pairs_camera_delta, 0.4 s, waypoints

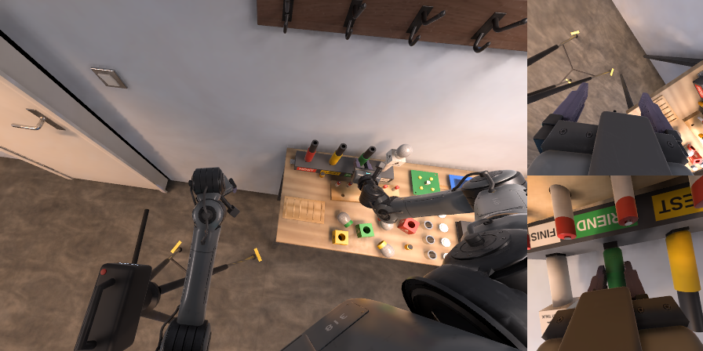R 419 -54 953, 17 -61 77, -98 -18 7, 34. L -150 71 751, -6 26 96, 85 -49 19, 94. Base. Camera 967, 0 -36 -93

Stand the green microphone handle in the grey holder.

R: position x=+0 y=+2 z=+6 grip=-6 | L: position x=+0 y=+0 z=+0 | base forward=+0 left=+0 turn_left=+0.0
